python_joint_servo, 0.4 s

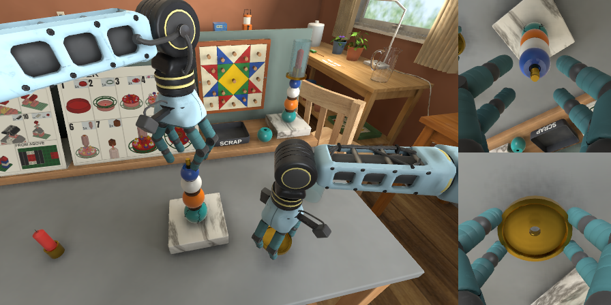R joints 96 57 -99 126 91 -85 -56, 380 -178 47, -1 0 -100, -57 82 1, 56, tips 19 -36 131, 19 37 131, -19 37 131, -19 -36 131. L joints 123 8 -103 70 -57 94 115, 480 -3 239, 0 0 -100, 57 82 0, 39, tips 19 27 131, 19 -28 131, -19 -28 131, -19 28 131. Torso joints 571. Base. Head -11 38. Camera 138 -18 504, 77 -16 -62, -20 -98 0
right.servo_j([1.677, 0.993, -1.720, 2.201, 1.586, -1.486, -0.975])
right.gripper.move(0.056)
right.move_thumb(0.019, -0.036, 0.131)
right.move_index(0.019, 0.037, 0.131)
right.move_middle(-0.019, 0.037, 0.131)
right.move_ring(-0.019, -0.036, 0.131)
left.servo_j([2.149, 0.141, -1.803, 1.230, -0.991, 1.638, 2.001])
left.gripper.move(0.039)
left.move_thumb(0.019, 0.027, 0.131)
left.move_index(0.019, -0.028, 0.131)
left.move_middle(-0.019, -0.028, 0.131)
left.move_ring(-0.019, 0.028, 0.131)
torso.move(0.571)
base.move(0.000, 0.000, 0.000)
head.move(-0.200, 0.660)

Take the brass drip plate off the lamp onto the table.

right.servo_j([1.618, 0.987, -1.756, 2.197, 1.502, -1.434, -0.974])
right.gripper.move(0.042)
right.move_thumb(0.019, -0.031, 0.130)
right.move_index(0.019, 0.029, 0.130)
right.move_middle(-0.019, 0.029, 0.130)
right.move_ring(-0.019, -0.028, 0.130)
left.servo_j([2.098, 0.170, -1.835, 1.324, -1.031, 1.551, 2.030])
